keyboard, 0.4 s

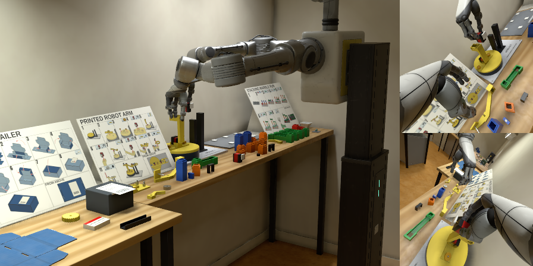R -63 333 2352, 0 100 0, -58 0 -81, 14, tips 16 35 134, 25 65 136, 7 65 135, -11 46 61. L -90 352 2112, 0 100 0, 50 0 -87, 68, tips 12 -9 134, 26 -93 135, 7 -93 136, -11 -43 71. Base. Camera 604, 0 20 98, 100 0 0

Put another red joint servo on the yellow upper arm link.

R> a43 f4 w16 x14
